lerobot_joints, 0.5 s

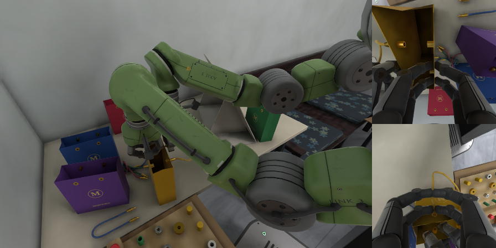R joints -43 35 20 56 125 153 6, 444 197 124, -16 6 -99, -90 39 17, 0, tips 19 -6 129, 18 3 129, -18 8 129, -18 -8 129. L joints 19 -25 65 83 143 137 0, 481 276 139, 31 -14 -94, 42 91 0, 0, tips 19 5 146, 18 -7 146, -18 -6 146, -18 7 146. Torso joints 697. Base. Camera 121 450 509, 59 -55 -59, -69 -72 -2
{"right_j1.pos": -43.2, "right_j2.pos": 34.6, "right_j3.pos": 20.0, "right_j4.pos": 56.5, "right_j5.pos": 125.1, "right_j6.pos": 153.5, "right_j7.pos": 5.6, "right_grip.pos": 0, "right_thumb_x.pos": 18.9, "right_thumb_y.pos": -6.4, "right_thumb_z.pos": 128.8, "right_index_x.pos": 18.4, "right_index_y.pos": 2.8, "right_index_z.pos": 128.7, "right_middle_x.pos": -18.4, "right_middle_y.pos": 8.4, "right_middle_z.pos": 129.1, "right_ring_x.pos": -18.4, "right_ring_y.pos": -8.1, "right_ring_z.pos": 129.3, "left_j1.pos": 19.4, "left_j2.pos": -25.1, "left_j3.pos": 64.6, "left_j4.pos": 82.9, "left_j5.pos": 142.9, "left_j6.pos": 136.6, "left_j7.pos": 0.4, "left_grip.pos": 0, "left_thumb_x.pos": 18.5, "left_thumb_y.pos": 5.4, "left_thumb_z.pos": 145.7, "left_index_x.pos": 18.4, "left_index_y.pos": -6.8, "left_index_z.pos": 145.6, "left_middle_x.pos": -18.4, "left_middle_y.pos": -5.5, "left_middle_z.pos": 146.0, "left_ring_x.pos": -18.4, "left_ring_y.pos": 6.7, "left_ring_z.pos": 145.8, "t1.pos": 696.5, "forward.pos": 0.0, "left.pos": 0.0, "turn_left.pos": 0.0}

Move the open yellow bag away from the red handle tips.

{"right_j1.pos": -43.9, "right_j2.pos": 40.0, "right_j3.pos": 15.1, "right_j4.pos": 54.3, "right_j5.pos": 129.2, "right_j6.pos": 148.5, "right_j7.pos": 10.1, "right_grip.pos": 0, "right_thumb_x.pos": 18.3, "right_thumb_y.pos": 13.8, "right_thumb_z.pos": 112.1, "right_index_x.pos": 18.4, "right_index_y.pos": -26.7, "right_index_z.pos": 100.5, "right_middle_x.pos": -18.4, "right_middle_y.pos": -21.7, "right_middle_z.pos": 102.7, "right_ring_x.pos": -18.4, "right_ring_y.pos": 22.6, "right_ring_z.pos": 102.0, "left_j1.pos": 19.3, "left_j2.pos": -25.1, "left_j3.pos": 64.5, "left_j4.pos": 82.9, "left_j5.pos": 142.9, "left_j6.pos": 136.6, "left_j7.pos": 0.5, "left_grip.pos": 0, "left_thumb_x.pos": 18.5, "left_thumb_y.pos": -8.2, "left_thumb_z.pos": 138.9, "left_index_x.pos": 18.4, "left_index_y.pos": 11.7, "left_index_z.pos": 135.7, "left_middle_x.pos": -18.4, "left_middle_y.pos": 14.0, "left_middle_z.pos": 135.2, "left_ring_x.pos": -18.4, "left_ring_y.pos": -15.3, "left_ring_z.pos": 133.8, "t1.pos": 696.5, "forward.pos": -0.1, "left.pos": 0.1, "turn_left.pos": 0.0}
